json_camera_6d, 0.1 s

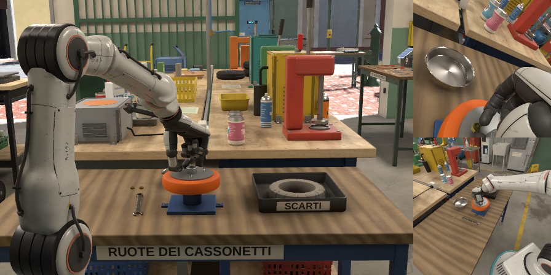R -68 97 1433, 4 97 25, 51 -24 83, 4, tips 25 48 155, 26 84 158, 9 63 92, -14 60 82, -31 58 74. Base. Camera 523, -2 -97 -22
{"arm": {"position": [-0.068, 0.097, 1.433], "rotation": [-0.858, -0.100, 0.505, 0.513, -0.236, 0.825], "gripper": 0.004, "thumb": [0.025, 0.048, 0.155], "index": [0.026, 0.084, 0.158], "middle": [0.009, 0.063, 0.092], "ring": [-0.014, 0.060, 0.082], "little": [-0.031, 0.058, 0.074]}, "base": [0.000, 0.000, 0.000]}

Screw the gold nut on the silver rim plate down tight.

{"arm": {"position": [-0.060, 0.096, 1.436], "rotation": [-0.903, -0.088, 0.420, 0.428, -0.253, 0.867], "gripper": 0.004, "thumb": [0.025, 0.048, 0.155], "index": [0.025, 0.085, 0.157], "middle": [0.009, 0.063, 0.101], "ring": [-0.014, 0.059, 0.087], "little": [-0.030, 0.054, 0.079]}, "base": [0.000, 0.000, 0.000]}
